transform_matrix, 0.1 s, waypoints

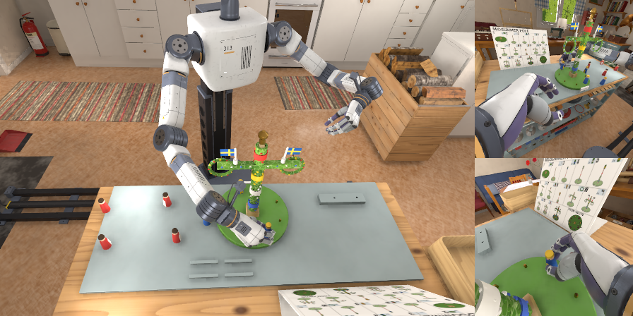R 716 -177 80, -9 67 -74, 99 17 3, 19, tips 15 30 124, 24 63 125, 6 64 125, -11 42 57, -22 41 51. L 493 229 215, -30 -65 -70, -84 53 -13, 36, tips 15 -21 125, 24 -73 125, 6 -72 125, -10 -40 66, -22 -39 59. Base. Camera 1055 -495 891, -60 34 -72, 45 89 4
right matrix: -0.145 0.985 -0.092 0.716 0.723 0.169 0.670 -0.177 0.675 0.031 -0.737 0.080; gripper: 0.019; thumb: 0.015 0.030 0.124; index: 0.024 0.063 0.125; middle: 0.006 0.064 0.125; ring: -0.011 0.042 0.057; little: -0.022 0.041 0.051
left matrix: -0.449 -0.841 -0.302 0.493 -0.548 0.527 -0.650 0.229 0.706 -0.127 -0.697 0.215; gripper: 0.036; thumb: 0.015 -0.021 0.125; index: 0.024 -0.073 0.125; middle: 0.006 -0.072 0.125; ring: -0.010 -0.040 0.066; little: -0.022 -0.039 0.059
base: 0.000 0.000 0.000

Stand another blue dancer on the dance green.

right matrix: -0.138 0.986 -0.095 0.717 0.736 0.166 0.656 -0.178 0.662 0.020 -0.749 0.077; gripper: 0.005; thumb: 0.015 0.038 0.122; index: 0.024 0.060 0.124; middle: 0.006 0.059 0.124; ring: -0.010 0.042 0.058
left matrix: -0.449 -0.841 -0.302 0.493 -0.548 0.527 -0.650 0.229 0.706 -0.126 -0.697 0.215; gripper: 0.035; thumb: 0.016 -0.021 0.125; little: -0.021 -0.039 0.059
